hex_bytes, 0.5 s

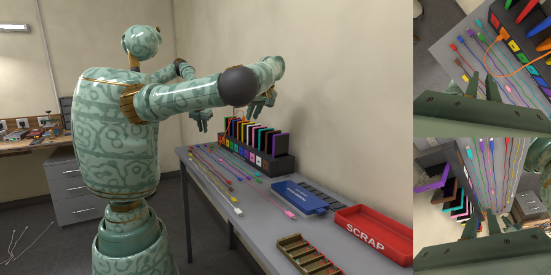R 171 164 892, -19 84 51, -94 0 -35, 21. L -29 269 1137, 10 94 32, 86 8 -50, 17. Base. Camera 406, -1 26 96, 100 4 0

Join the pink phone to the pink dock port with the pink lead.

D489DB5DD7FEA7380CCE966C9AD7C498E8D2407D8C800800800
